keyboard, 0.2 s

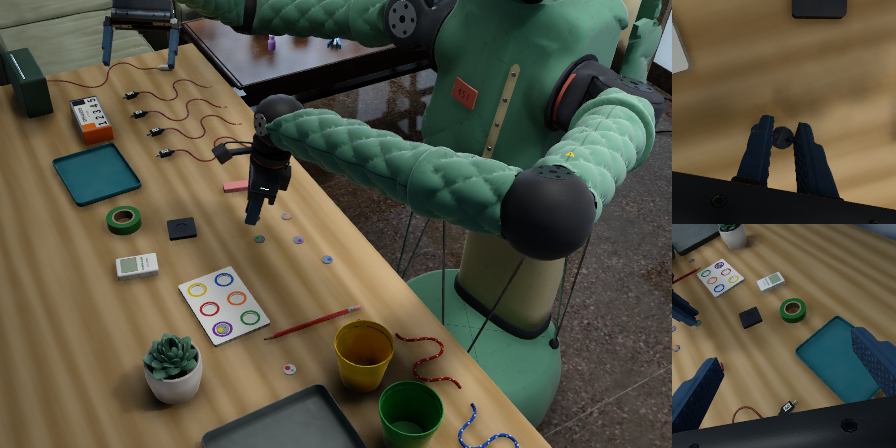R -338 759 1311, 0 55 -83, -100 -1 -1, 110. L -110 928 1074, -25 97 -1, -4 0 100, 19. Camera 977, 3 66 75, 100 -5 0

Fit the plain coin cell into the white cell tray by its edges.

L> a6 r3 s44 q2 x3
